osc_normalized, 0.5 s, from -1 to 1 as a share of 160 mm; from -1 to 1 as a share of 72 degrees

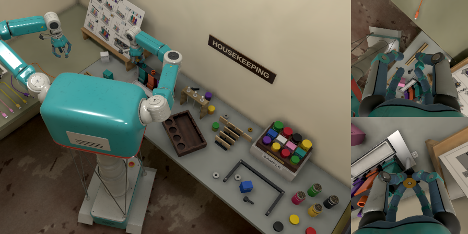R 530 -40 141, 6 -1 -100, 97 -24 6, 19, tips 0 -16 121, 16 0 122, 0 17 122, -17 0 122. L 369 321 270, -1 -1 -100, 60 80 -1, 35, tips 0 24 123, 24 0 123, 0 -24 123, -24 0 123. Base. Camera -757 -468 1545, 55 8 -83, 19 -98 4

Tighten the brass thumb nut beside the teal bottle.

[0.008, -0.002, 0.005, 0.026, -0.003, -0.416, 0.93, 0.000, 0.000, 0.000, 0.000, 0.000, 0.000, 0.000, 0.000, 0.000, 0.007, 0.000, -0.007, 0.000, 0.000, 0.000, 0.000, 0.000, 0.000, 0.45, 0.000, 0.000, 0.000, 0.000, 0.000, 0.000, 0.000, 0.000, 0.000, 0.000, 0.000, 0.000, 0.000, 0.000, 0.000]
